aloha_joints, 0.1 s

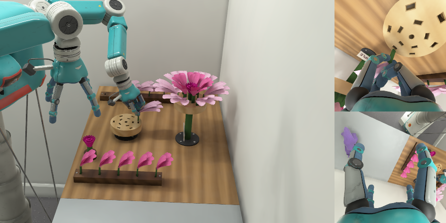R joints 106 44 -77 74 -71 100 143, 512 -153 447, 0 0 -100, 0 100 0, 126, tips 0 -73 123, 72 0 123, 0 72 123, -72 0 123. L joints 48 77 -78 123 43 -66 96, 400 380 109, 35 16 -92, -84 -39 -38, 0, tips 0 -23 80, 9 0 123, 0 6 96, -10 0 123. Torso joints 548. Base. Camera 1065 -817 946, -35 78 -52, 90 43 4
[0.843, 1.337, -1.355, 2.143, 0.749, -1.159, 1.676, 0.00, 0.000, -0.023, 0.080, 0.009, 0.000, 0.123, 0.000, 0.006, 0.096, -0.010, 0.000, 0.123, 1.842, 0.772, -1.336, 1.284, -1.235, 1.740, 2.498, 1.00, 0.000, -0.073, 0.123, 0.072, 0.000, 0.123, 0.000, 0.072, 0.123, -0.072, 0.000, 0.123, 0.548, 0.000, 0.000, 0.000]

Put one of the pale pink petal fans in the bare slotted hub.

[0.840, 1.334, -1.356, 2.147, 0.731, -1.168, 1.686, 0.00, 0.000, -0.024, 0.085, -0.003, 0.000, 0.117, 0.000, 0.013, 0.084, 0.002, 0.000, 0.117, 1.842, 0.772, -1.336, 1.284, -1.235, 1.740, 2.498, 1.00, 0.000, -0.073, 0.123, 0.072, 0.000, 0.123, 0.000, 0.072, 0.123, -0.072, 0.000, 0.123, 0.548, 0.000, 0.000, 0.000]
